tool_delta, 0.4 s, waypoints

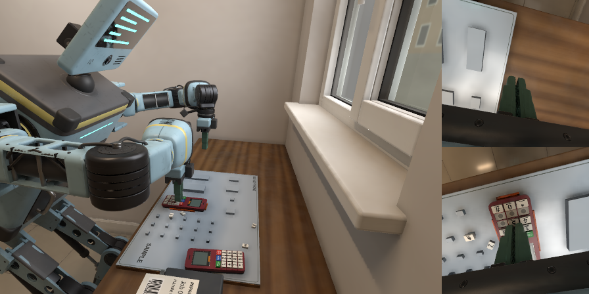R -113 420 689, 0 100 0, 12 0 99, 3. L -49 346 963, 0 100 0, 12 0 99, 3. Base. Camera 460, 2 34 94, 100 -4 0

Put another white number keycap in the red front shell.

R501473481500500500518 L500500500500500500504 B500500500
